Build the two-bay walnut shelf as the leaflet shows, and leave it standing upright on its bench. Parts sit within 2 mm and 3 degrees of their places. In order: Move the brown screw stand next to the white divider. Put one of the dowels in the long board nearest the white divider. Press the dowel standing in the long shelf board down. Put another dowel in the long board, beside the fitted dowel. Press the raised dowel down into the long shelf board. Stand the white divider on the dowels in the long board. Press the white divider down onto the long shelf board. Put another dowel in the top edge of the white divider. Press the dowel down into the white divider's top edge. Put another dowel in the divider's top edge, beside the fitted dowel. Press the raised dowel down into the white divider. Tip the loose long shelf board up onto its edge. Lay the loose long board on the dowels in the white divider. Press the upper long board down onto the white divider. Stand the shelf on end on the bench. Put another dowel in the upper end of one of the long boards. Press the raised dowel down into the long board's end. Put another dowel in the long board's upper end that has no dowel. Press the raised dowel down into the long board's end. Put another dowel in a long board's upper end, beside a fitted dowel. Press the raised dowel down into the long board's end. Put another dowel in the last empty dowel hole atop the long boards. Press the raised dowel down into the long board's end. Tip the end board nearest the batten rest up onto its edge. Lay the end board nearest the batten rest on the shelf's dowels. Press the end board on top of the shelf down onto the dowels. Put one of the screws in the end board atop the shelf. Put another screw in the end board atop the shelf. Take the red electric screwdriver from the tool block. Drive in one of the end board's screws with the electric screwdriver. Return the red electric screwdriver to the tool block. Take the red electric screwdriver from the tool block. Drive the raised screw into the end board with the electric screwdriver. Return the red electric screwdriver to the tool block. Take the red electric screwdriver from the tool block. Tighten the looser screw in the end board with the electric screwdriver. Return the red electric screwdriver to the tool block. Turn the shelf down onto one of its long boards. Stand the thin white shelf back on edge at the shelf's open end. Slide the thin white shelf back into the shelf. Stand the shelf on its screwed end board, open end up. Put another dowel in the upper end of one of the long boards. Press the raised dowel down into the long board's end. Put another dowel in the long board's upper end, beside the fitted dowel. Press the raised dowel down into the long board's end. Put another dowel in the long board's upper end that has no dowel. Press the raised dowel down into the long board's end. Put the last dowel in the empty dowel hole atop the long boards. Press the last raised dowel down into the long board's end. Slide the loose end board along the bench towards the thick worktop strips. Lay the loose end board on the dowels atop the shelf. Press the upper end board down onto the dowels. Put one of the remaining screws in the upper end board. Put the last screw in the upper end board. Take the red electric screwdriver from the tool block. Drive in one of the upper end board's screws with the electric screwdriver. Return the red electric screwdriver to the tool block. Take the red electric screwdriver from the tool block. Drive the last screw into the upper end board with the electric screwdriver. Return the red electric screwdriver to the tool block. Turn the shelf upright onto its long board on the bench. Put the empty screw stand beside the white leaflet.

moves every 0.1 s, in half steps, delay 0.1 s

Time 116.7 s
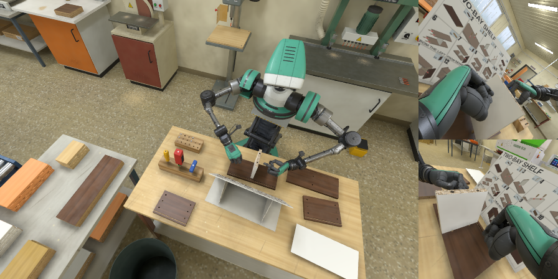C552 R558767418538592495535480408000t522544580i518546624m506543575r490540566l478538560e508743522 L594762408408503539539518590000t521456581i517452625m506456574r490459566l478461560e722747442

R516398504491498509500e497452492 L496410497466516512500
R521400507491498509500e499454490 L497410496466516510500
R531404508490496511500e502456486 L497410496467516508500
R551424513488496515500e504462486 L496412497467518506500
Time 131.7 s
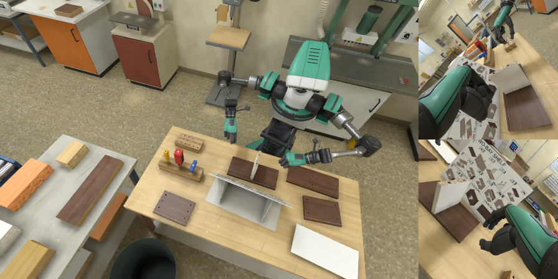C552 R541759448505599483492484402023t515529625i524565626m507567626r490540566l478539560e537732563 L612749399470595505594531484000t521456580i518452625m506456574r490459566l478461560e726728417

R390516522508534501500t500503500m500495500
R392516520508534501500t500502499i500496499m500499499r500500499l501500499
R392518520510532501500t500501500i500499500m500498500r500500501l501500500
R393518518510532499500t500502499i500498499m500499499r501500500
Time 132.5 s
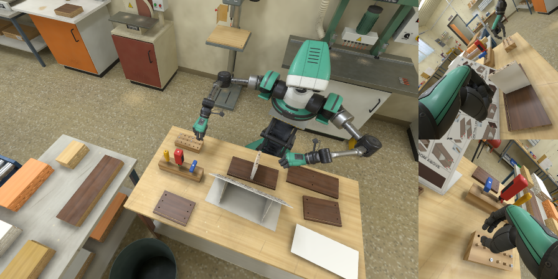C552 R494766457501600496447497415013t516533624i524560625m506562625r490540565l479539559e536733558 L612749399470595505594531484000t521456580i518452625m506456574r490459566l478461560e726728417

R413530515508526501500i500501500
R438540510506518503500r500500501
R467550506502510502500
R490548501500504502500
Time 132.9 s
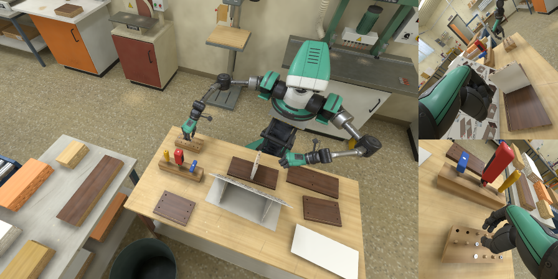C552 R480775460501600500436500423015t515532624i524562625m507562625r490540566l478539560e535734553 L612749399470595505594531484000t521456580i518452625m506456574r490459566l478461560e726728417

R500532500
hold
hold
hold
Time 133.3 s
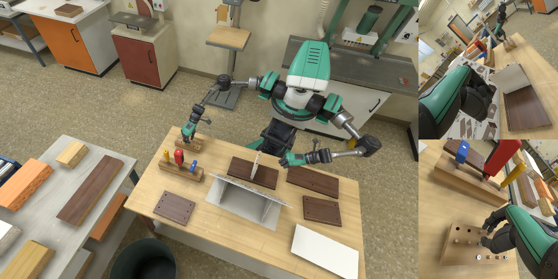C552 R480779460500600500435500424015t515532624i524562625m507562625r490540566l478539560e535735553 L612749399470595505594531484000t521456580i518452625m506456574r490459566l478461560e726728417

hold
hold
R502498498
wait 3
R497510496
R493522491
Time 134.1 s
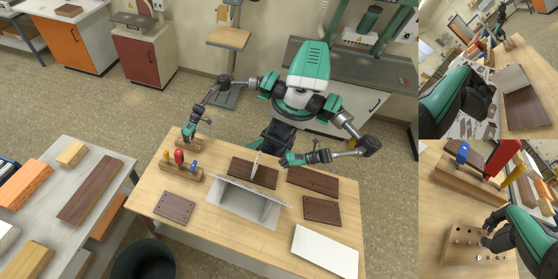C552 R480779460500600500435500424015t515532624i524562625m507562625r490540566l478539560e535735553 L612749399470595505594531484000t521456580i518452625m506456574r490459566l478461560e726728417

R493528489
R495524491
R498522498
R500518500
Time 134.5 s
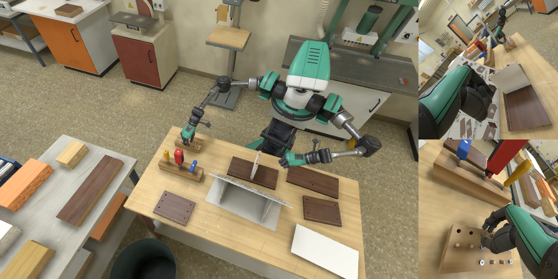C552 R478784458500600500435500424015t515532624i524562625m507562625r490540566l478539560e535737551 L612749399470595505594531484000t521456580i518452625m506456574r490459566l478461560e726728417

R500510500
R500504500
hold
hold
Rt501500501
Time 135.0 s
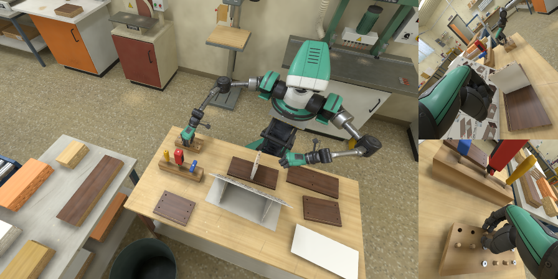C552 R478786458500600500435500424014t515533625i524562625m507562625r490540566l478539560e535737551 L612749399470595505594531484000t521456580i518452625m506456574r490459566l478461560e726728417

hold
R500498500
R500498500t501499500
R500498500t500506500i500495500m500495500
Rt500506500
Ri500495500m500495500
Rt500506500i500495500m500495500
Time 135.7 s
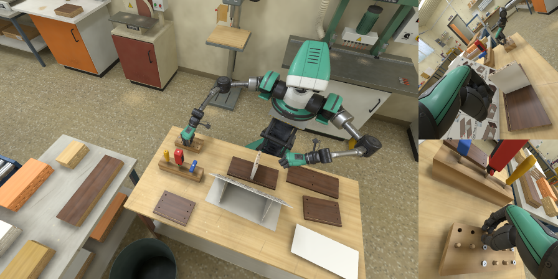C552 R478786458500600500435500424005t515538625i524557625m507557625r490540566l478539560e535737551 L612749399470595505594531484000t521456580i518452625m506456574r490459566l478461560e726728417

R500498500t500505500i500495500m500495500
Rt500503500i500495500m500495500
Rt500505498i499498499m500499499r500500499l500500499
Rr500500498l501500498
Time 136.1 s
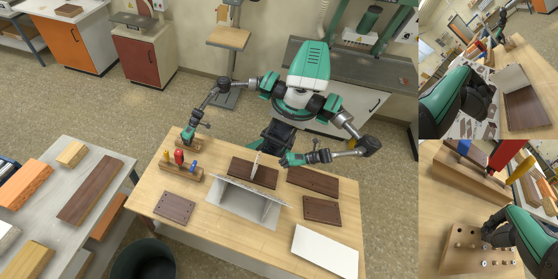C552 R478786458500600500435500424000t515539625i524553626m507554626r490540566l478539560e535737551 L612749399470595505594531484000t521456580i518452625m506456574r490459566l478461560e726728417

Rr500500497l501500497
hold
Rr500501498l500501498
hold
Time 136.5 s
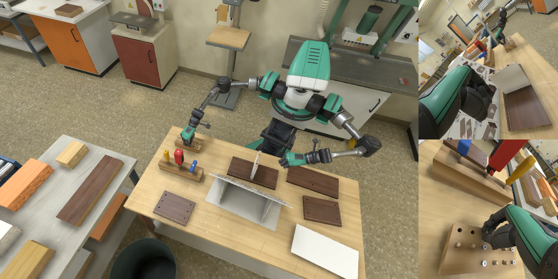C552 R478786458500600500435500424000t515540625i523554625m507555625r490540563l479539557e535737551 L612749399470595505594531484000t521456580i518452625m506456574r490459566l478461560e726728417

hold
hold
R500496500
R500482500
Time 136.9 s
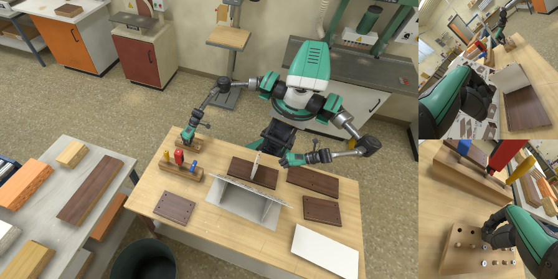C552 R478786458500600500435500424000t515540625i523554625m507555625r490541562l479540556e535737551 L612749399470595505594531484000t521456580i518452625m506456574r490459566l478461560e726728417

R502466500
R504450501
R512438498
R544442486502496500500
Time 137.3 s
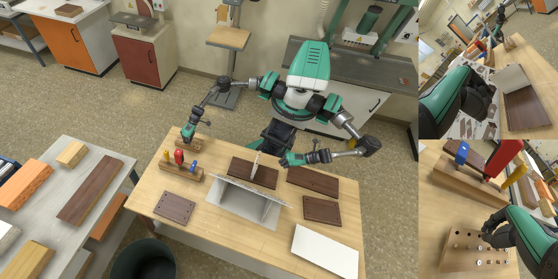C552 R479776458500600500435500424000t515540624i524554625m507555625r490541562l479540556e535735551 L612749399470595505594531484000t521456580i518452625m506456574r490459566l478461560e726728417

R578452474502492500500
R597462468500490500500e499486506
R601466467500490498500e500486502
R603470467500490498500e499490494
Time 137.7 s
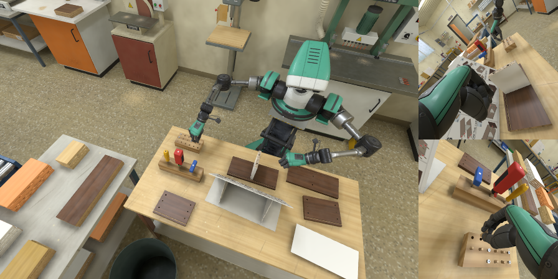C552 R498767451500600500440500420000t515540624i524554625m507555625r490541562l479540556e535732552 L612749399470595505594531484000t521456580i518452625m506456574r490459566l478461560e726728417

R603470465500490500500
R601470465500490500500
R601468465500490498500
R601468467500490498500
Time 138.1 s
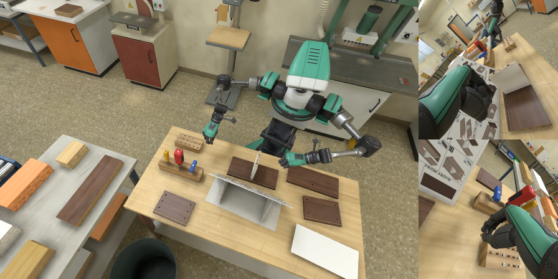C552 R520761444499600500446500416000t515540624i524554625m507555625r490541562l479540556e535731548 L612749399470595505594531484000t521456580i518452625m506456574r490459566l478461560e726728417

R601470467500490498500
R601470465500490498500e502486454
R603470465500490500500e503484450
R603468467500490500500e505484446
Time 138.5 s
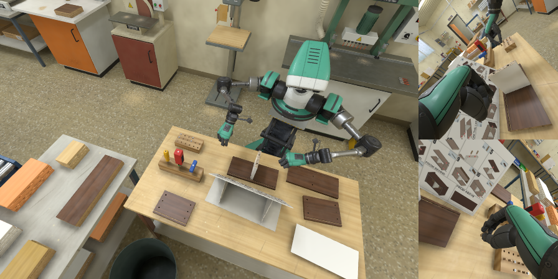C552 R541754436500600499452499412000t515540624i524554625m507555625r490541562l479540556e535729539 L612749399470595505594531484000t521456580i518452625m506456574r490459566l478461560e726728417

R601472467502490500500e508488441
R601466465500490500500e515480433
R603472467500490498500
R601468467500490498500
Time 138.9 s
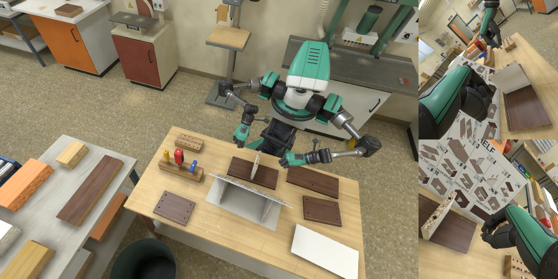C552 R563748429500600500459500409000t515540624i524554625m507555625r490541562l479540556e538725525 L612749399470595505594531484000t521456580i518452625m506456574r490459566l478461560e726728417

R599472467500490500500
R593482470500492500500
R578496474500492500500
R547520484e514498474
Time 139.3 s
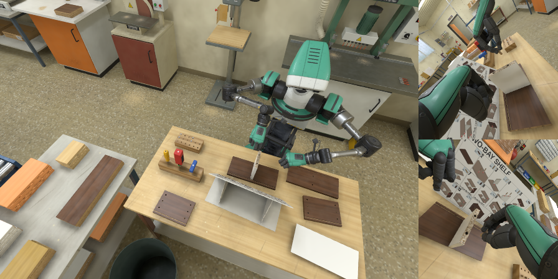C552 R582744423500600500465500406000t515540624i524554625m507555625r490541562l479540556e543723512 L612750399470595505594531484000t521456580i518452625m506456574r490459566l478461560e726728417

R519536494
R502528500
R498512502
hold
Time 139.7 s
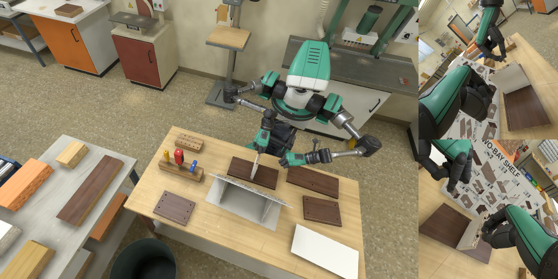C552 R585750422500600500465500406000t515540624i524554625m507555625r490541562l479540556e543724511 L612749399470595505594531484000t521456580i518452625m506456574r490459566l478461560e726728417

hold
R504504503492500501500
R507512507486500502500
R507514507485500504500
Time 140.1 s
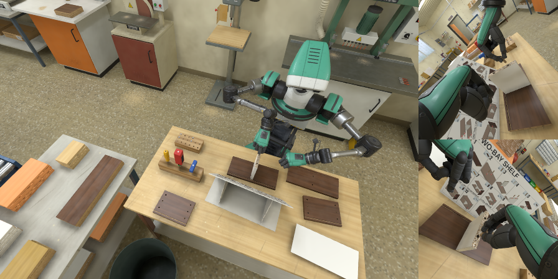C552 R585751422499600495465495406000t515540624i524554625m507555625r490541562l479540556e542725513 L612749399470595505594531484000t521456580i518452625m506456574r490459566l478461560e726728417

R505512505490500503500
R502510502494500501500
R498510500
R498510500
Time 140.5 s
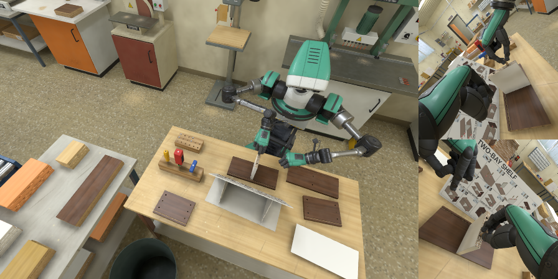C552 R586753422497599490465489407000t515540624i524554625m507555625r490541562l479540556e541727515 L612749399470595505594531484000t521456580i518452625m506456574r490459566l478461560e726728417

R498510500
hold
hold
hold
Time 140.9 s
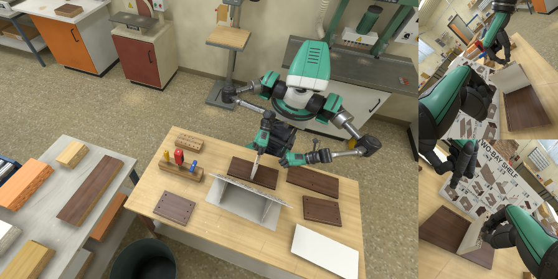C552 R585754422498599490465489407000t515540624i523554625m507555625r490541562l479540556e541728515 L612749399470595505594531484000t521456580i518452625m506456574r490459566l478461560e726728417

Rr500500499
Rt501501500i500501500m500501500r500500501
Rt500496500i500505500m500504500r500500502l500500502
Rt500492500i500507500m500506500
Rt500492500i500507500m500506500r500500502
Ri500504500r500500502l500500501
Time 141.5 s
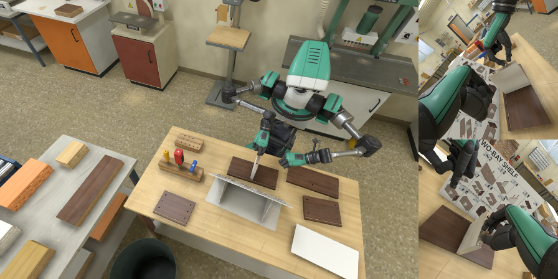C552 R585755422498599490466490407012t515534624i523561625m507561625r490541564l478540558e541728515 L612749399470595505594531484000t521456580i518452625m506456574r490459566l478461560e726728417

hold
Rr500499501
Rl500499501
hold
R502496500
R500482502
R499470504l501500500
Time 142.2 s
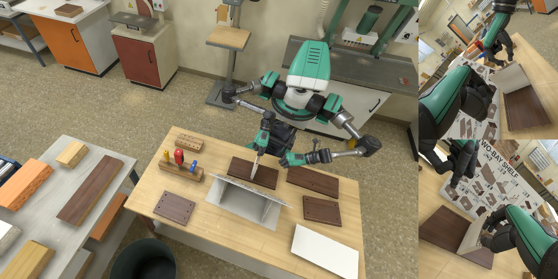C552 R586754422498599490466490407016t515531625i523562625m507562625r490540566l478539559e541727515 L612749399470595505594531484000t521456580i518452625m506456574r490459566l478461560e726728417

R496478514
R493496523
R491514519
R495522505
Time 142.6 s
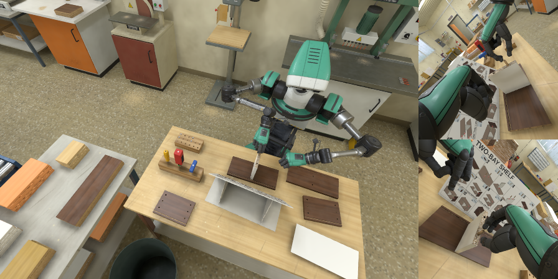C552 R585751425497599490466489407016t515531625i523562625m507562625r490540566l479539559e540727518 L612749399470595505594531484000t521456580i518452625m506456574r490459566l478461560e726728417

R500528500i500499500
R500534500
R498538500
R498542500e498508502
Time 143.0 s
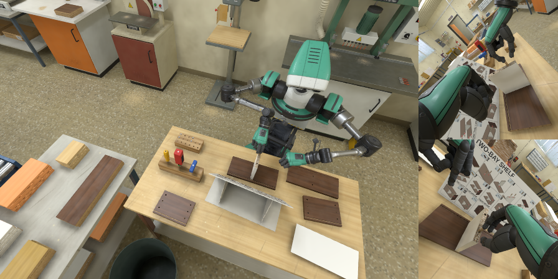C552 R584754425497599487465487407015t515531625i523561625m507562625r490540566l479539559e540729518 L612749399470595505594531484000t521456580i518452625m506456574r490459566l478461560e726728417

R498544500
R498544500
Ri501502502
Ri501503503
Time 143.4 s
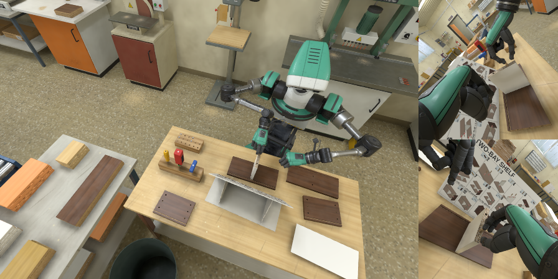C552 R584755425497599486465486407014t515531625i523559624m507562625r490540566l479539559e539729519 L612749399470595505594531484000t521456580i518452625m506456574r490459566l478461560e726728417

Ri501504503
Ri501505503
R500540502
Ri501506503
Ri501507503
hold
R498542500i501508503
R498542500
hold
Ri502509502
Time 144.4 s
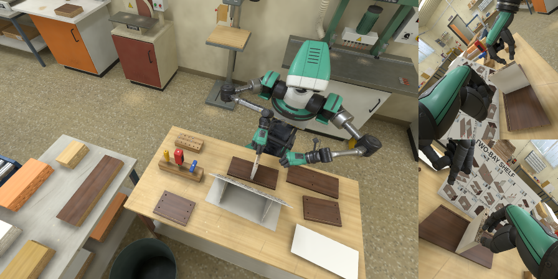C552 R584755425497599486465486407015t515531625i523559625m507562625r490540566l479539559e539729519 L612749399470595505594531484000t521456580i518452625m506456574r490459566l478461560e726729417

Ri502510502
R498536500
R500512502i502510503
R493488505i502510503
R458484513506506501500
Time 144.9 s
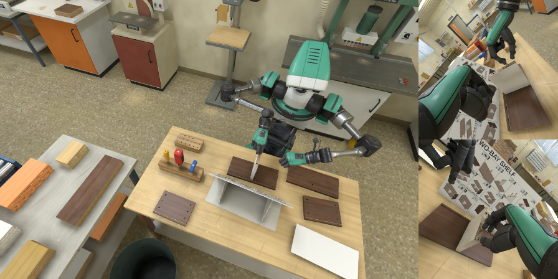C552 R584755426498599489466489407018t515531625i525567627m507562625r490540566l479539559e539728519 L612749399470595505594531484000t521456580i518452625m506456574r490459566l478461560e726729417

R420488526504514501500i500501500
R400500537504516499500i499494498e481500568
R392510538502516498500i498493498e485502571
R390516536502518498500i499494499e486506573
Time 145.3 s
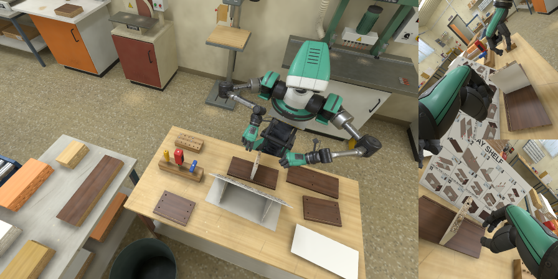C552 R564754432497600491456491411017t515531625i524564626m507562625r490540566l479539559e536728532 L612749399470595505594531484000t521456580i518452625m506456574r490459566l478461560e726728417

R391520534504518499500e492508563
R391518534504518499500i500499500e494506560
R391518534502518498500e497504554
R390518536502518498500
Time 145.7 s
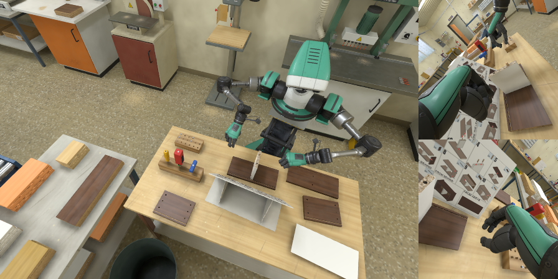C552 R541758440498600494444494417016t515531625i524562626m507562625r490540566l479539559e535730545 L612750399470595505594531484000t521456580i518452625m506456574r490459566l478461560e726729417

R390516536502518498500
R390516536502518498500
R391518534504518501500
R391516534502518500500
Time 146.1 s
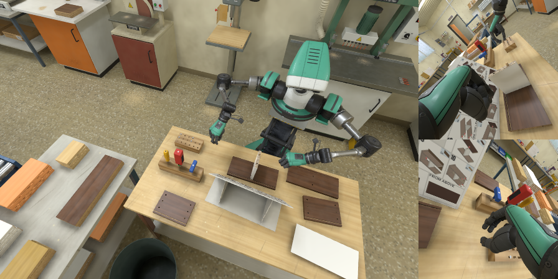C552 R517761448499600496434496425016t515531625i524562626m507562625r490540566l479539559e535731552 L612749399470595505594531484000t521456580i518452625m506456574r490459566l478461560e726728417

R391518534502516500500
R390518536502518498500e501496508
R390516536502518498500
R390514536502518500500
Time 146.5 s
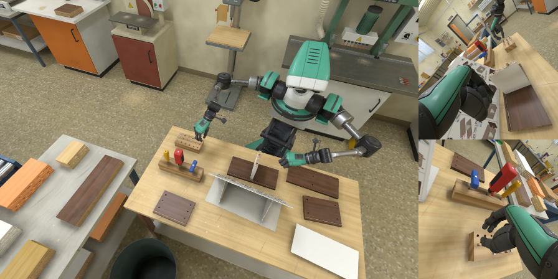C552 R494765455500600498425499434016t515531625i524562626m507562625r490540566l479539559e535731554 L612749399470595505594531484000t521456580i518452625m506456574r490459566l478461560e726728417

R395520534504516501500
R412530527502514500500
R435542520500512500500
R466550510
